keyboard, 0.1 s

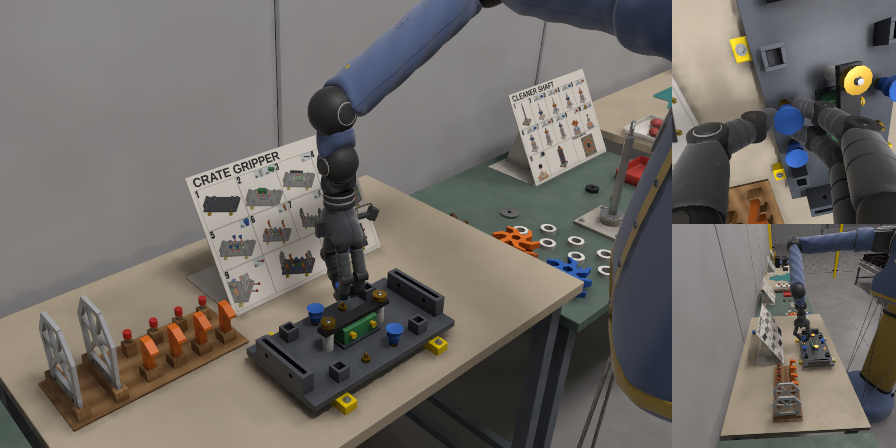R 22 828 1184, 4 100 -7, 44 -8 -89, 11, tips 0 -17 175, 15 19 177, -15 15 177. Base. Camera 919, 1 50 86, 100 -1 0

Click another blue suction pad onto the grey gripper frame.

> f3 s1 x11
